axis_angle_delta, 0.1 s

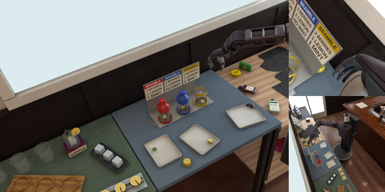R 603 -274 164, 0 1 -100, 100 4 0, 38, tips 13 14 104, 20 64 105, 6 64 105, -8 34 56, -18 33 50. Base. Camera -58 633 966, 63 -44 -64, -66 -74 -14

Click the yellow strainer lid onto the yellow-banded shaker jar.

position: -0.9 -4.3 -1.9; rotation: -0.29 0.29 0.91 0.2; gripper: 3.8; thumb: 0.0 0.0 0.0; index: 0.0 0.1 0.1; middle: 0.0 0.0 0.0; ring: 0.0 0.0 0.0; little: 0.1 0.0 -0.1
base: 0.0 0.0 0.0
